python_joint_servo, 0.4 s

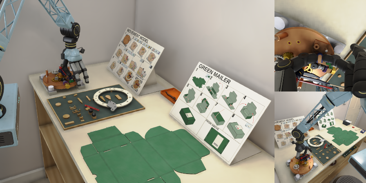R joints -60 40 -6 101 6 43 107, 439 541 55, -4 -5 -100, 55 -83 2, 10, tips 0 -19 158, 30 95 176, 0 15 160, -30 95 177. Torso joints 524. Base. Camera 290 -1028 804, 29 83 -47, 95 -31 5
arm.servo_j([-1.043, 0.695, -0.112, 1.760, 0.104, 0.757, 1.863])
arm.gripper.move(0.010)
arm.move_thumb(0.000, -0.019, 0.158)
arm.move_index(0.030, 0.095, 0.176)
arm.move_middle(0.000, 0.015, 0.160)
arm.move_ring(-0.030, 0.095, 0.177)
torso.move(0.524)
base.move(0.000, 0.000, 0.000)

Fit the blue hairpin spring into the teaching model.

arm.servo_j([-1.043, 0.695, -0.112, 1.762, 0.104, 0.756, 1.864])
arm.gripper.move(0.012)
arm.move_middle(0.000, 0.016, 0.160)
